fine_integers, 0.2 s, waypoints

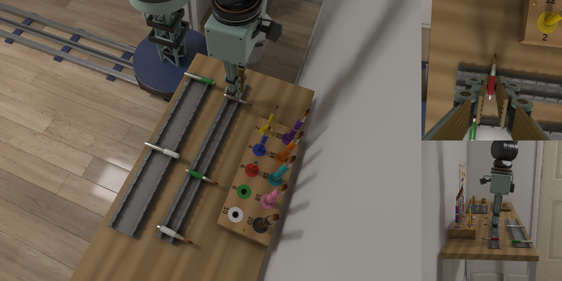R 496 511 866, 0 9 -100, 100 -5 0, 17. Camera 882 596 1427, -36 -15 -92, -37 93 -1
49599,51076,86616,-22268,-21252,-932,1669

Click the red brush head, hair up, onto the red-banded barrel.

49666,51127,84799,-22262,-21250,-953,1666
